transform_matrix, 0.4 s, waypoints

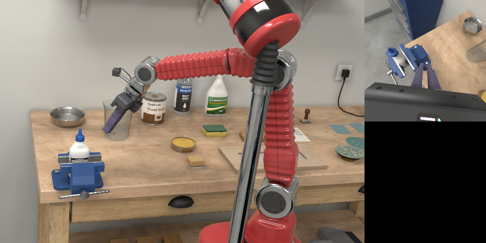R 391 472 209, 33 37 -87, 75 -66 0, 14. Camera -1316 816 999, 87 -31 -39, -29 -95 11
matrix: 0.576 0.748 0.330 0.391 0.651 -0.664 0.368 0.472 0.494 0.003 -0.869 0.209; gripper: 0.014

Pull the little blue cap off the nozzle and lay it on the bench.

matrix: 0.631 0.691 0.353 0.433 0.607 -0.723 0.331 0.397 0.484 0.005 -0.875 0.069; gripper: 0.000
